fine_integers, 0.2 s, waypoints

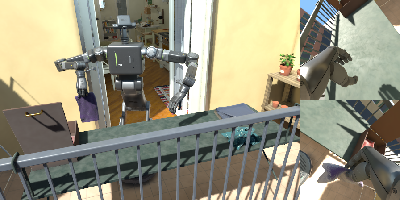R 342 -245 1006, -22 -9 -97, 90 36 -24, 2, tips 8 31 125, 22 47 124, 1 50 126, -13 49 122, -28 48 109. L 391 427 923, 1 1 -100, -62 78 1, 51, tips 15 -14 124, 21 -79 126, 4 -80 125, -12 -80 122, -28 -82 109. Base. Camera 1733 457 1623, -90 -14 -42, -13 99 -4
34163,-24523,100635,-16745,-24792,2945,239,797,3105,12487,2192,4664,12445,125,5024,12644,-1322,4929,12224,-2782,4850,10920,39092,42664,92312,-10354,29560,136,5092,1536,-1386,12432,2116,-7932,12587,383,-8024,12538,-1244,-8031,12172,-2766,-8204,10901,0,0,0

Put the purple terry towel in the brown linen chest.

34405,-24186,100659,-16750,-24774,3012,0,1841,6585,11081,1917,3211,11753,455,3912,12085,-1271,4717,12129,-2772,4923,10919,39289,42973,92065,-10358,29579,99,5046,1554,-1342,12407,2113,-7897,12588,385,-8037,12555,-1293,-8019,12118,-2758,-8210,10897,911,-1258,26
